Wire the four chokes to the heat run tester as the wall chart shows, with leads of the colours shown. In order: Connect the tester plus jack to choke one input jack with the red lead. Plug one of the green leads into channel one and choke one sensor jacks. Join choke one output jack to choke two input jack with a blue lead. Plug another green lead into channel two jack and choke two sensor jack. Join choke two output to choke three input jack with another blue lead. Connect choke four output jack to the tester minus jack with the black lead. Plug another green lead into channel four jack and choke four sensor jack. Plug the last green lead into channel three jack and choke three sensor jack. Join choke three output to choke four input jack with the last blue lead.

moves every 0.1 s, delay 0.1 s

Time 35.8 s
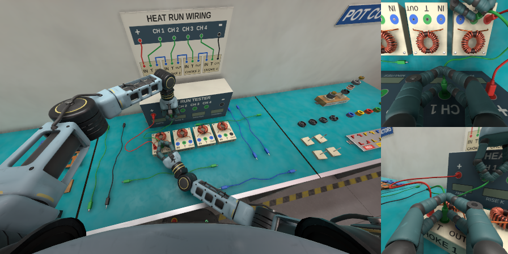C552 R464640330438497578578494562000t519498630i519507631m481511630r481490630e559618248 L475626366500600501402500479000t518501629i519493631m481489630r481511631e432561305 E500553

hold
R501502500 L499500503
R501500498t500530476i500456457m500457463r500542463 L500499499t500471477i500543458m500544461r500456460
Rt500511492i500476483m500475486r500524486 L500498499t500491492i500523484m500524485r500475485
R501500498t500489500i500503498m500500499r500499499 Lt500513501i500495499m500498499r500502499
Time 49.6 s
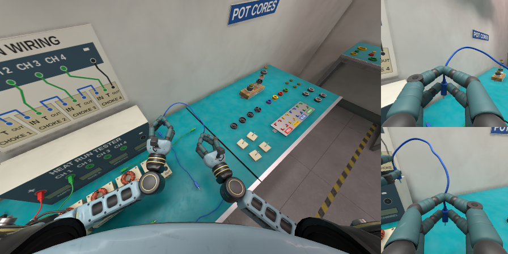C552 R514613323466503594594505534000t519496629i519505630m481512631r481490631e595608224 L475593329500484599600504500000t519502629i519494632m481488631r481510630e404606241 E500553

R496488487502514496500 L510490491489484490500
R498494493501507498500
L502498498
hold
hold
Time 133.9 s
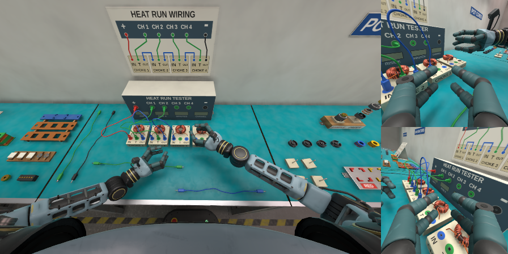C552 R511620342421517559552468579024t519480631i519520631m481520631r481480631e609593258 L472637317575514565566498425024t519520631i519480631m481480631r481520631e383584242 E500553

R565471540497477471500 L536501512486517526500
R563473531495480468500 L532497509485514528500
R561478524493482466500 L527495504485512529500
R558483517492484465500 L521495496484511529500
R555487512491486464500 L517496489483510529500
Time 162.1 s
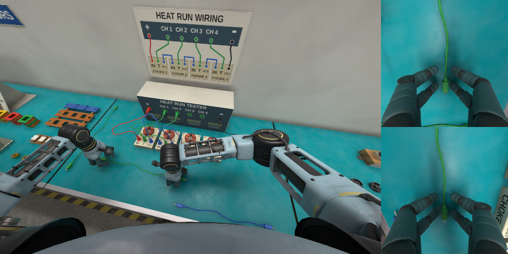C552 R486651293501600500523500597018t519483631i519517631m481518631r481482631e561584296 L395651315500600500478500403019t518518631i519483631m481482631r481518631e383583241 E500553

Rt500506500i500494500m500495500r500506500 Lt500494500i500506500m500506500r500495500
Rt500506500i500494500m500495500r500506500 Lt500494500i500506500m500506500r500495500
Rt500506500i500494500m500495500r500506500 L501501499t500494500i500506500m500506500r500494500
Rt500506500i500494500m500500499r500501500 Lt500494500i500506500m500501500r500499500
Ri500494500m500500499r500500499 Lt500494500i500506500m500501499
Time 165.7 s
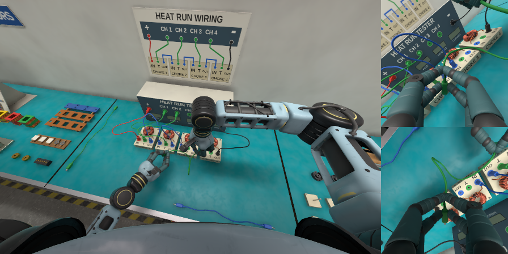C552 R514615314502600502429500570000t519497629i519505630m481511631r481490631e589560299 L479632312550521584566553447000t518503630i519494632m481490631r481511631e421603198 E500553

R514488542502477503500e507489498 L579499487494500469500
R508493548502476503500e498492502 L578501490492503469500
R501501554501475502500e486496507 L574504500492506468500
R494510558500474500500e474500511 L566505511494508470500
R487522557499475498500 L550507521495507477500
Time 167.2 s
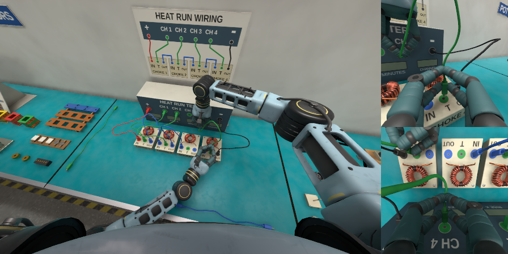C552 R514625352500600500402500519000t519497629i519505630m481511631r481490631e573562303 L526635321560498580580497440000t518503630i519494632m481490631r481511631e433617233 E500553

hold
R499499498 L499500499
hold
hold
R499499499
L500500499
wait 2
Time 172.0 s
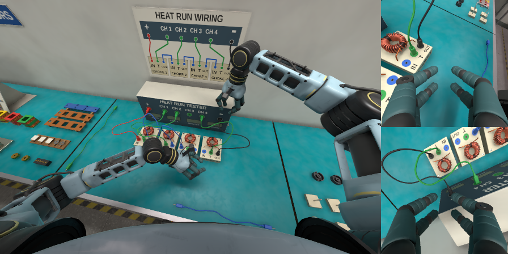C552 R544598352499600499421500562024t519480631i519520631m481520631r481480631e594551296 L509633299569572496518478404024t518520631i519480631m481480631r481520631e402598264 E500553

R545498492500520499500 L485483497491491540500
R543497492500519499500 L487486493496487540500
R541496492501518499500 L490488489500486540500
R537496493501516499500 L495491485503487537500e549485537
R531497493501514500500 L498492483506490532500e546480534
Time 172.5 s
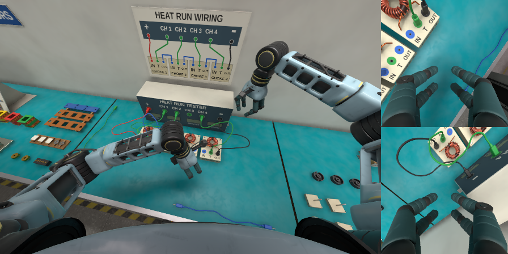C552 R563597350500600500441500581024t519480631i519520631m481520631r481480631e606550288 L503628296522597493542484411024t518520631i519480631m481480631r481520631e416594282 E500553

R521498495500509500500 L499495487505494521500e532482524
R510499497500505500500 L499497493
L498499498501499504500
L498499499
hold
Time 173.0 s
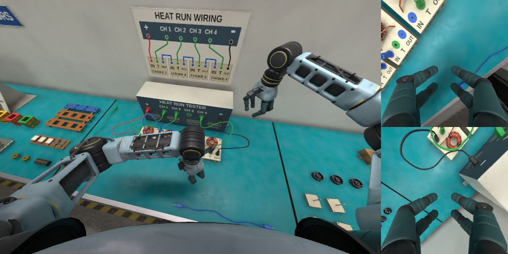C552 R570597349500600500450499587024t519480631i519520631m481520631r481480631e610550284 L502627293499600499550500414024t518520631i519480631m481480631r481520631e428588291 E500553

hold
B501501502
B505505510
B510511521
L497500501500500500500 B515517532
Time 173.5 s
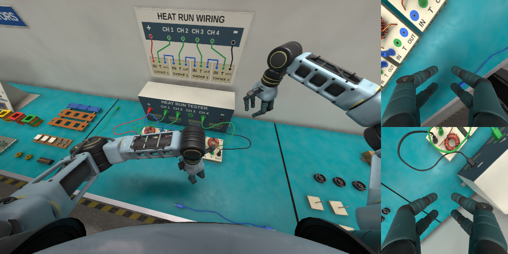C552 R569597349499600501450499587024t519480631i519520631m481520631r481480631e608550285 L501627293498600499550500414024t518520631i519480631m481480631r481520631e427588292 E500553

B519522542
L497500500 B523526552
B527531560
B530535566
B532538571
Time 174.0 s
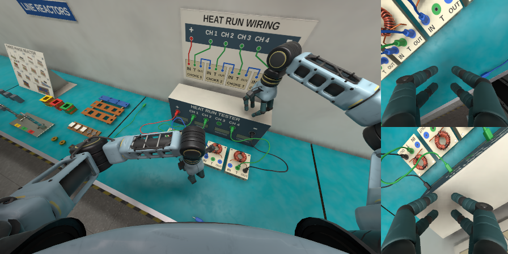C552 R569597349499600500450499587024t519480631i519520631m481520631r481480631e609550284 L502627293498600499550500414024t518520631i519480631m481480631r481520631e427588291 E500553

B533540576
B534541578
B534541579
B534541578
B533540575
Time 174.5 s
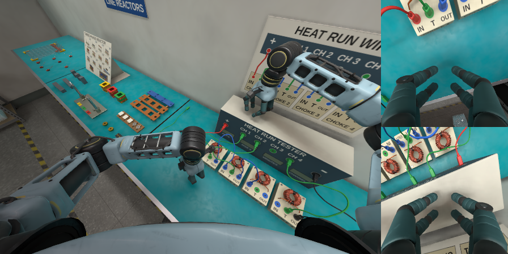C552 R569597348500600500450500587024t519480631i519520631m481520631r481480631e614550278 L502627292498600499550500414024t518520631i519480631m481480631r481520631e432588290 E500553

B532537571
B529534565
B526530558
B522526550
B519521541
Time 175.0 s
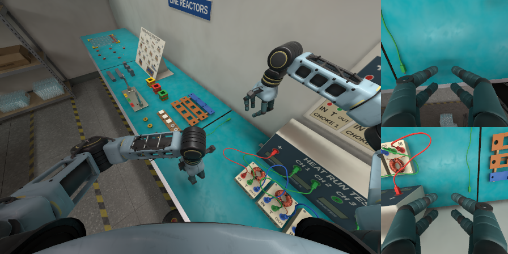C553 R570597348500600500450500587024t519480631i519520631m481520631r481480631e611550283 L502627292498600499550500414024t518520631i519480631m481480631r481520631e429588290 E500553

B514516531
B509510521
B504505510
hold
hold
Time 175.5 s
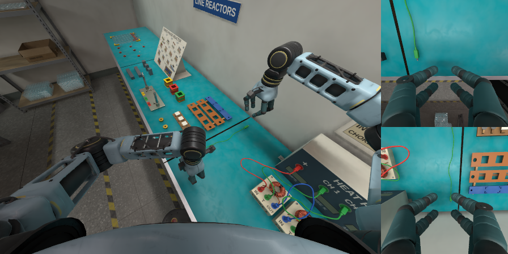C552 R570597348500600500450500587024t519480631i519520631m481520631r481480631e611550283 L502627292499600499550500414024t518520631i519480631m481480631r481520631e429588290 E500553

hold
hold
hold
hold
hold
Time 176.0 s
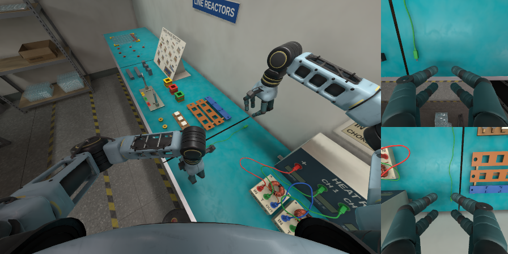C552 R570597349500600500450500587024t519480631i519520631m481520631r481480631e610550284 L502627292498600499550500414024t518520631i519480631m481480631r481520631e429588291 E500553

hold
R502512506 L499511510501500496500e489493502
R505526514499499500500 L498521522501500493500e482492501
R508543522 L497525534501500493500e483492500
R511554527499499500500 L496521539
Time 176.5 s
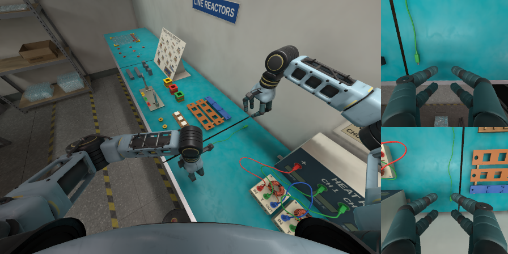C552 R571602352499600499450500586024t519480631i519520631m481520631r481480631e609551285 L502631297502600499550498414024t518520631i519480631m481480631r481520631e426587292 E500553

R514560527 L497513539501500500500
R517564525 L497508538501499502500
R518565523 L497506537501499503500
R517564521502500499500 L496508536501499503500
R512555515 L496514527
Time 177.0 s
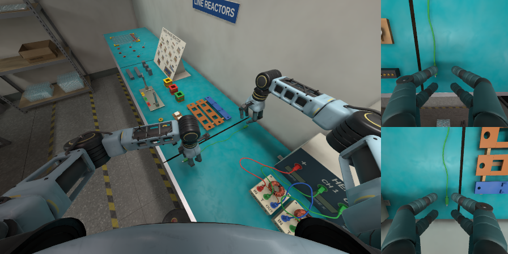C552 R578630363499600498449501586024t519480631i519520631m481520631r481480631e599563291 L501637315501600500551499414024t518520631i519480631m481480631r481520631e427584293 E500553

R507543509 L497518516501500502500
R503526503 L499515505
L499508501
R500504499
hold
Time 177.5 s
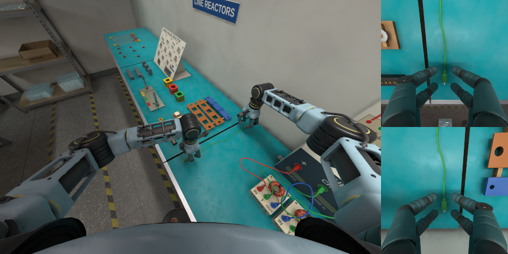C552 R580642366500600499449501586024t519480631i519520631m481520631r481480631e594568293 L500642319500600500551500414024t518520631i519480631m481480631r481520631e429585293 E500553

L499500499
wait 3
R499498498
R498498499
hold
hold
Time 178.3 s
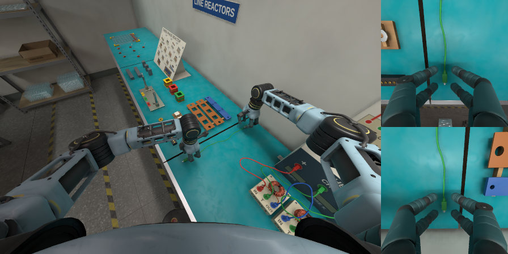C552 R580642366500600500449500586024t519480631i519520631m481520631r481480631e594568293 L500642319500600500551501414024t518520631i519480631m481480631r481520631e428585293 E500553

hold
hold
R500506498501499500500 L499507499
R500514497 L499514500499499499500
R500519497 L499519500
R500520497 L499520500
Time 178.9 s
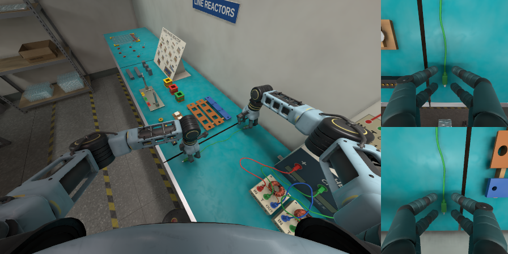C552 R580646366500600500448500586024t519480631i519520631m481520631r481480631e593569293 L500646319500600500552500414024t518520631i519480631m481480631r481520631e429587292 E500553

R500518498 L499519499
R500514498t500504500i500496500m500496500r500504500 L499516499t500495500i500504500m500505500r500496500
R499510498 L499510499
Rt500504500i500496500m500496500r500504500 L499505499t500495500i500504500r500496500
Rt500504500i500496500m500496500r500504500 L499502499t500495500i500504500m500505500r500496500
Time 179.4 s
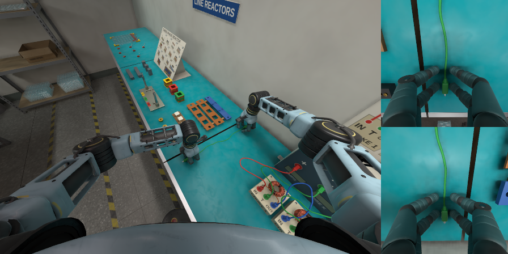C552 R580652366500600500448500586017t519483631i519517631m481517631r481483631e591572293 L500652319500600499552499414016t518516631i519484631m481484631r481516631e429589291 E500553

Rt500504500i500496500m500496500r500504500 Lt500495500i500504500m500505500r500496500
Rt500504500i500496500m500496500r500504500 Lt500495500i500504500r500496500
Rt500504500i500496500m500496500r500504500 Lt500495500i500504500m500505500r500495500
Rt500504500i500496500m500501500r500499500 Lt500495500i500504500m500499500r500501500
Rt500505500i500496500m500501500r500499500 Lt500495500i500504501m500499500r500501500
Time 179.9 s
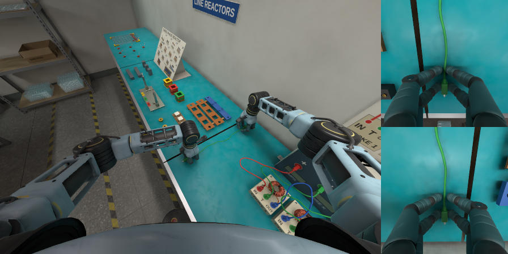C552 R580652366500600500448500586006t519489631i519512631m481514631r481487631e591572293 L500652319500600499552499414004t518509631i519489631m481487632r481514632e429589291 E500553

Rt500505500i500496500 Lt500494500i500504501
Rt500505500i500496500 Lt500494500i500505500
Rt500505500i500495500 Lt500494499i500507499
Rt500505500 Li500508499
Rt500506499i500494499 Li500505498m500503499r500497499
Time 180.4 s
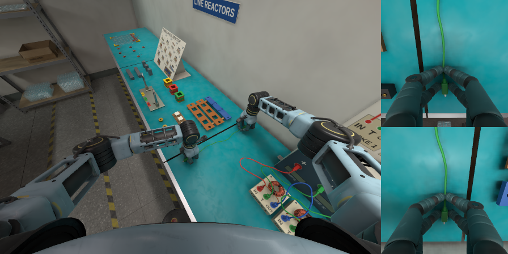C552 R580652366500600500448500586000t519494632i519509632m481515631r481486631e591572294 L500652319501600500552499414000t518505633i519491633m481486631r481515631e429589291 E500553

Ri500492499 Lt500479488i500529482m500527486r500473486
Rt500504499 Lt500466474i500545460m500544466r500456466
Rt500515493i500480490m500483493r500517493 Lt500460464i500551443m500548451r500451451
Rt500529480i500460468m500462475r500538475 Li500550443
Rt500539466i500450444m500452454r500548454 L500500499t500464467i500549444
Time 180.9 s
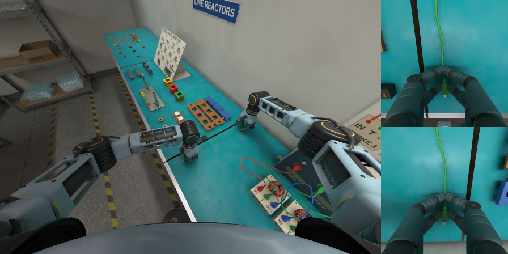C552 R580652366500600500448500586000t519496632i519507633m481512631r481488630e591572293 L500652319501600500552499414000t518502630i519493632m481489630r481511630e429589291 E500553

Rt500539464i500450441m500452451r500548451
Rt500538466i500451443
Rm500453452
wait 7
R499489499e503492501 L499489499e499494505
R498478498501501501500 L500478500501501500500
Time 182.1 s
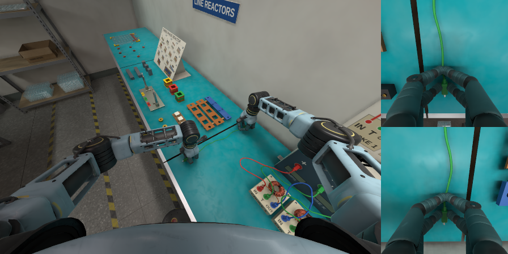C552 R580652366500600500448500586000t519498631i519506632m481511630r481489630e591572293 L500652319500600499552499414000t518502630i519493632m481489630r481511630e430589291 E500553

R493468493503504509500 L500466504503508499500
R486464487505507518500 L501460508506516499500
R476464481506508528500 L497460512508523499500
R467465479508508534500 L492462514510527501500
R459466478509507538500 L485466515510529502500
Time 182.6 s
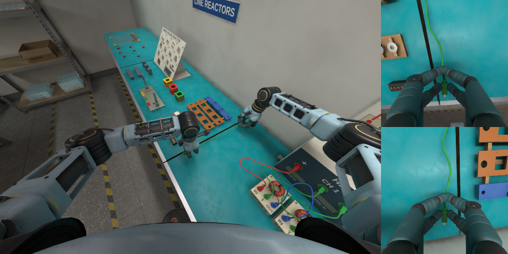C552 R573638361475596508458481589000t519498631i519506632m481511630r481489630e606568284 L500636323502600508531507405000t518501630i519493632m481489630r481511630e426581295 E500553

R454467479509507539500 L478468515509530504500
R451468482509509539500 L471469515507530505500
R451469484509511539500 L465469516505531506500e472473500
R451473486507515538500 L459469517503532506500
R451477487504519537500 L455467519502533506500
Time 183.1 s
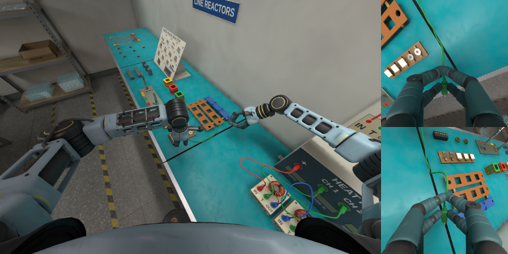C552 R552625355431568526489455588000t519498631i519506632m481511630r481489630e616571270 L488623330502599517487517402000t518501630i519493632m481489630r481511630e415571295 E500553

R450481488501522535500e506514479 L453466520501534505500
R447483489498524533500 L452464522500534504500
R443481489495524533500 L452463524499534503500
R439476490494523533500 L453462525498533502500
R437466491494521533500 L457463525498531501500
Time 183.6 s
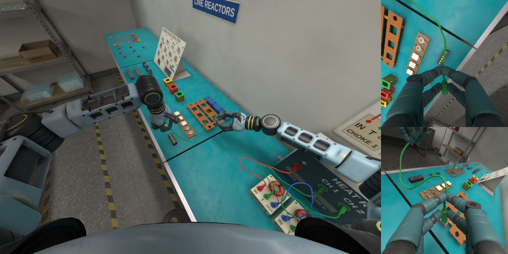C552 R532617351420536547533461586000t519498631i519506632m481511630r481489630e618576264 L471610339504599516446516417000t518501630i519493632m481489630r481511630e404563291 E500553

R437456492495519532500 L461464524497529501500
R440447492497516529500 L466468522497526501500
R444441493499514527500e479514521 L471472519497523501500
R448437494500512523500e476510526 L474475516496521502500
R451437494500511519500 L476478514494519504500
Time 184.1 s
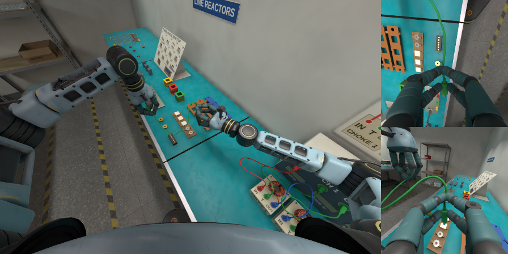C552 R505594349426503567566489574000t519498631i519507632m481511630r481489630e610583270 L455595349508599508417511446000t518501630i519493632m481489630r481511630e399556289 E500553

R454442493499510512500 L478481511493517506500
R460452492499508506500 L482484508493514507500
R473469493499506502500 L488490505495509506500
Li500549445
hold
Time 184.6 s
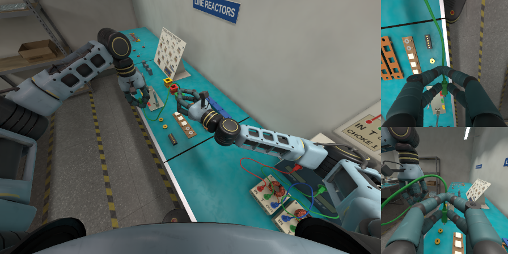C552 R492577347433497575575498567000t519498631i519507632m481511630r481489630e602581281 L448590352502600499408502461000t518501630i519493632m481489630r481511630e403552292 E500553

hold
R500499499
hold
L500499499
B500500498
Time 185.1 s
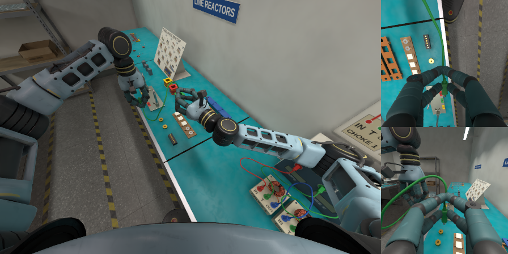C552 R491576347434497575575498566000t519498631i519507632m481511630r481489630e600581283 L448590352501600498408500461000t518501630i519493632m481489630r481511630e404552292 E500553

B498499493
B497498486
B495497478
B494496471
B493495465
